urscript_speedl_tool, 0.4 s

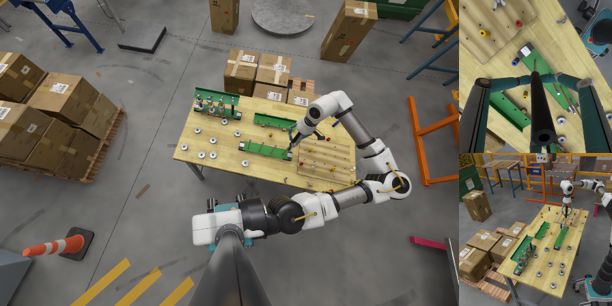R 342 812 380, 0 100 0, -99 0 -13, 14, tips 0 -12 199, 12 8 200, -11 7 199. Base. Camera 1048, -1 93 36, 100 1 0

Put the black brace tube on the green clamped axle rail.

speedl(in_tool([-0.001, -0.002, 0.051, -0.03, 0.04, 0.00]), a=5)
rq_move(255)
set_thumb([0.003, -0.002, 0.002])
set_index([-0.001, -0.002, -0.002])
set_middle([0.000, 0.000, 0.000])
set_base([0.000, 0.000, 0.000])
